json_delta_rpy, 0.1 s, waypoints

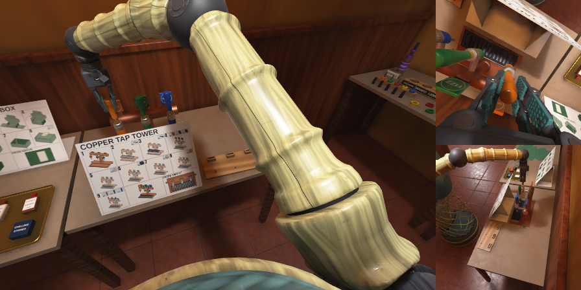R 926 93 1047, 0 0 -100, -11 99 0, 24. Base. Camera 126 -33 1476, 66 -29 -69, -40 -92 0

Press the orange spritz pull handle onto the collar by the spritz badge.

{"arm": {"position": {"x": -0.7, "y": 0.0, "z": -19.2}, "rotation": {"roll": 0.0, "pitch": -0.1, "yaw": 0.0}, "grip": 0.00}, "base": {"forward": -0.1, "left": 0.0, "turn_left": 0.0}}
